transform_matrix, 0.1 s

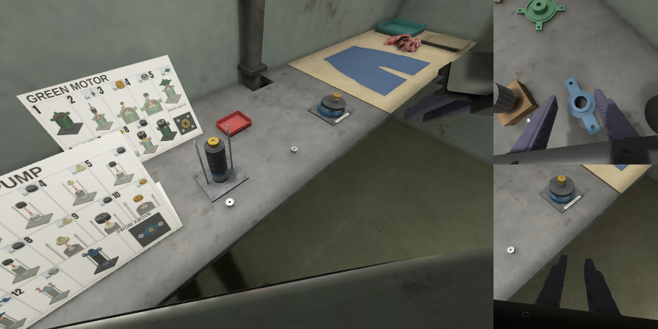R 409 -446 282, 52 -23 -82, -41 -91 -1, 28. L 325 824 103, 0 51 -86, 100 0 0, 60. Base. Camera 144 -12 528, 60 -10 -79, -16 -99 0
right matrix: 0.748 -0.408 0.524 0.409 -0.338 -0.913 -0.229 -0.446 0.572 -0.006 -0.820 0.282; gripper: 0.028
left matrix: 0.003 1.000 0.001 0.325 0.857 -0.003 0.515 0.824 0.515 -0.001 -0.857 0.103; gripper: 0.060
base: 0.000 0.000 0.000

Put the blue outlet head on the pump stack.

right matrix: 0.748 -0.408 0.524 0.409 -0.337 -0.913 -0.229 -0.446 0.572 -0.006 -0.821 0.282
left matrix: 0.018 1.000 0.010 0.328 0.857 -0.020 0.515 0.825 0.515 -0.001 -0.857 0.095
